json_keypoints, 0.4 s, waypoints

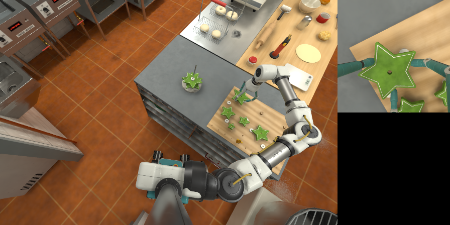R 595 -438 58, 0 0 -100, -100 -9 0, 80, tips 0 -50 199, 38 23 199, -37 22 199. Base. Camera 43 -5 1028, 36 6 -93, 14 -99 -1
{"arm": {"points": [595.6, -437.8, 178.4, 644.9, -434.0, 58.3, 545.7, -442.7, 58.6], "thumb": [0.0, -50.3, 199.2], "index": [38.3, 23.0, 199.3], "middle": [-37.4, 22.3, 199.1]}, "base": [0.0, 0.0, 0.000]}

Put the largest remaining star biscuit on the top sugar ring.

{"arm": {"points": [615.3, -358.7, 257.5, 657.2, -364.6, 137.5, 573.0, -353.3, 137.6], "thumb": [0.0, -38.0, 198.3], "index": [32.3, 10.9, 197.3], "middle": [-33.0, 14.3, 198.1]}}
